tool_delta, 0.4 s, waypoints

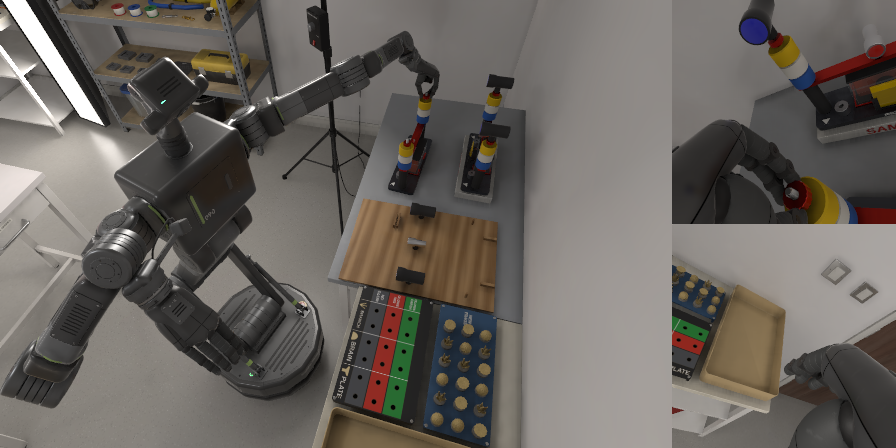R -252 676 278, 0 100 0, 84 0 -54, 96, tips 15 -12 123, 21 106 124, 4 106 125, -13 107 122, -28 104 102. L 297 893 1292, 4 100 -3, -99 4 -13, 12, tips 16 -28 124, 23 -60 127, 6 -50 125, -10 -43 56, -22 -42 51. Base. Camera 1126, -4 79 61, 100 5 0

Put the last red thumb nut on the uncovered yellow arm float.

R501499500 L500501502499498474499t500501500i501500500m500499500r500500499l500500500 B500500500
